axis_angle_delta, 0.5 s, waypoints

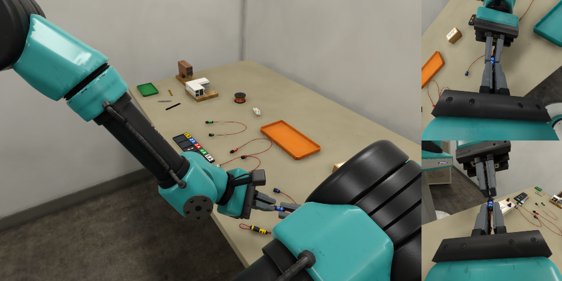R 590 -298 95, -23 97 -1, 84 20 50, 9. L 565 -261 123, 49 -69 -53, -84 -21 -51, 4. Camera 165 -393 600, 67 45 -59, 54 -84 -4

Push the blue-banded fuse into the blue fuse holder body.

right position: 0.0 0.0 0.0; gripper: 0.0
left position: 0.2 -0.8 0.0; gripper: 0.0
